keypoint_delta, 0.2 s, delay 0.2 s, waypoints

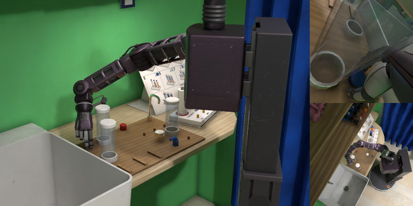R -247 710 1416, 0 100 0, 13 0 -99, 46, tips 13 10 104, 20 69 105, 5 69 105, -8 34 55, -18 33 50. Base. Camera 733, 0 36 93, 100 0 0

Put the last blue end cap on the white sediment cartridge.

R500500500501500489498500512t500506500i500493500m500494500r500500500l500500500 B500500500
